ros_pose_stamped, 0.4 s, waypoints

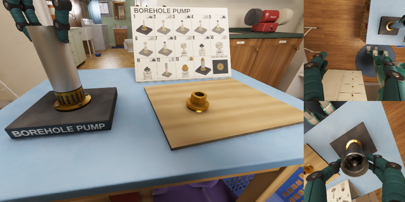R 498 149 192, 0 2 -100, 47 88 1, 52, tips 0 -35 145, 12 34 147, -12 34 147. L 341 508 492, 0 0 -100, 0 -100 0, 126, tips 0 75 145, 12 -74 147, -12 -74 147. Base. Head -8 31. Camera 189 -12 209, 85 -11 -52, -13 -99 0
right_pose: {position: {x: 0.4979, y: 0.1493, z: 0.1919}, orientation: {x: -0.242, y: -0.970, z: -0.008, w: 0.003}}
right_gripper: {position: 0.0516}
right_thumb: {thumb_x: 0.0000, thumb_y: -0.0348, thumb_z: 0.1453}
right_index: {index_x: 0.0115, index_y: 0.0339, index_z: 0.1466}
right_middle: {middle_x: -0.0115, middle_y: 0.0339, middle_z: 0.1465}
left_pose: {position: {x: 0.3415, y: 0.5085, z: 0.4923}, orientation: {x: 1.000, y: 0.001, z: 0.000, w: 0.002}}
left_gripper: {position: 0.1261}
left_thumb: {thumb_x: 0.0000, thumb_y: 0.0751, thumb_z: 0.1454}
left_index: {index_x: 0.0115, index_y: -0.0741, index_z: 0.1465}
left_middle: {middle_x: -0.0115, middle_y: -0.0741, middle_z: 0.1465}
base: {forward: 0.0000, left: 0.0000, turn_left: 0.000}
head: {pan: -0.133, tilt: 0.542}

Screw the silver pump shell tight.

right_pose: {position: {x: 0.4979, y: 0.1493, z: 0.1919}, orientation: {x: -0.658, y: -0.753, z: -0.003, w: 0.003}}
right_gripper: {position: 0.0366}
right_thumb: {thumb_x: 0.0000, thumb_y: -0.0180, thumb_z: 0.1413}
right_index: {index_x: 0.0115, index_y: 0.0216, index_z: 0.1446}
right_middle: {middle_x: -0.0115, middle_y: 0.0217, middle_z: 0.1445}
left_pose: {position: {x: 0.3425, y: 0.5078, z: 0.4921}, orientation: {x: 1.000, y: 0.000, z: 0.000, w: 0.000}}
base: {forward: 0.0003, left: 0.0001, turn_left: 0.001}
